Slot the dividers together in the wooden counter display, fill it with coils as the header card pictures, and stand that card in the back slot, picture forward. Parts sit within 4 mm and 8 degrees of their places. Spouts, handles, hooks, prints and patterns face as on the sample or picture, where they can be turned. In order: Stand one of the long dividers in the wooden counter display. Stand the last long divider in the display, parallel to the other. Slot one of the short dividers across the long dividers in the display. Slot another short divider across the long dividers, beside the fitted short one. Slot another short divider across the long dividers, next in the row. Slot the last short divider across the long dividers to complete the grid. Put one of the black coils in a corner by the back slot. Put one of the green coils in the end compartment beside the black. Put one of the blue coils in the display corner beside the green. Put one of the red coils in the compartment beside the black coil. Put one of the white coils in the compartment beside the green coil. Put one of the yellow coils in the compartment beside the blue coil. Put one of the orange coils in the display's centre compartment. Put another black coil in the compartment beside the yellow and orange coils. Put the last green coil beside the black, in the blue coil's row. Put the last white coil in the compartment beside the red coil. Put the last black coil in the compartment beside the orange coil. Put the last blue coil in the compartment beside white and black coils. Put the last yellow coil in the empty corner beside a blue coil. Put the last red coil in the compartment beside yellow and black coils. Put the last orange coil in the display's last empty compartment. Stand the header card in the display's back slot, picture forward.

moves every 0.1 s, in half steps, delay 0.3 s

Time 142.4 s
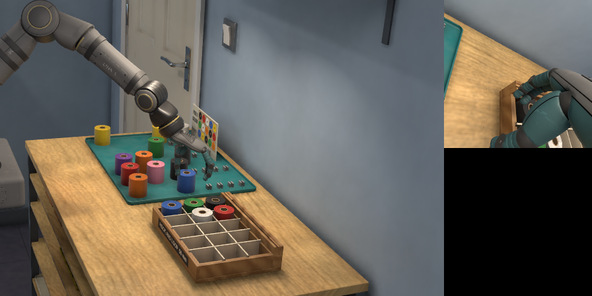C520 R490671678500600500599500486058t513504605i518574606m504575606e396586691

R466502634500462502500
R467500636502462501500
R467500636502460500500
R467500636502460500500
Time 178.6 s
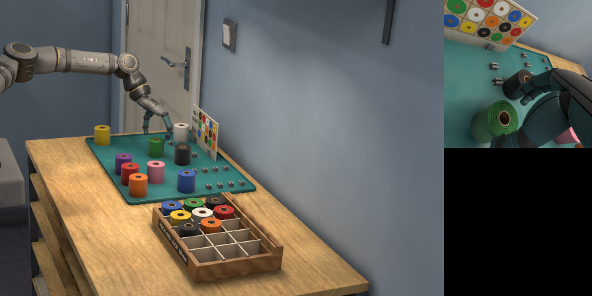C520 R461679763500600500589500455055t512505605i518573605m503573605e372623730

Rt500504500i500495500m500495500
Rt500499500i500499500m500495500
Rt500503500i500498500m500499500
Rt501510499i500495499m500498499
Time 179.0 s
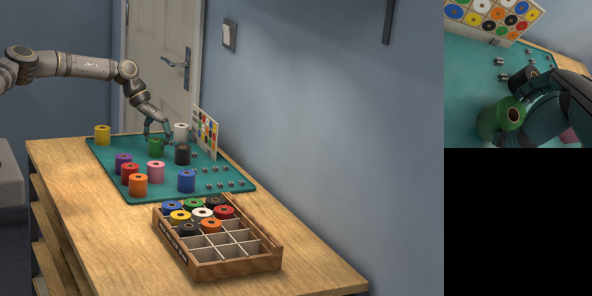C520 R461683763500600500589500455044t512509605i518566605m503565606e372625730

Rt501517498i500491499m500497499
R501500498t501518498i500490499m500495499
Rt501518497i499488498m501493498
R501496498
R501472496
R503444489
R509422461
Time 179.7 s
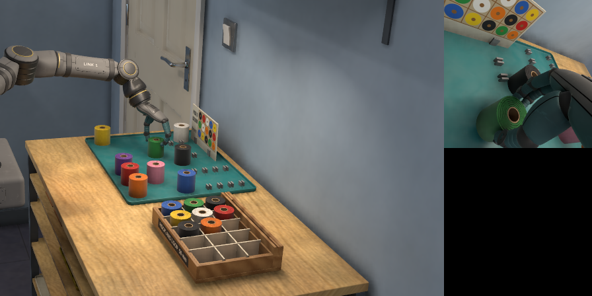C520 R461683763500600500589500455041t513511604i518566605m503565605e372625730

R518420428
R526440393
R531462371e481448488
R531482363e488456486
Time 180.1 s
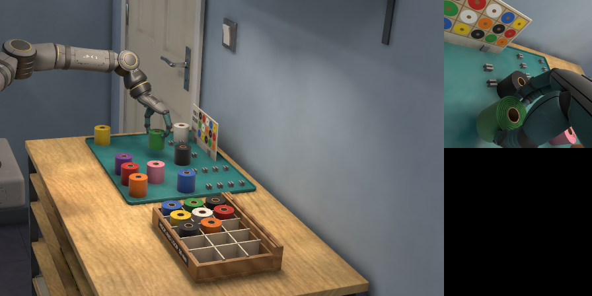C520 R462674760500600500589500455041t513511604i518565605m504565605e371621730

R532488359e500458484
R534490358e511454479
R534490358500500498500e523452474
R534490358e530452470
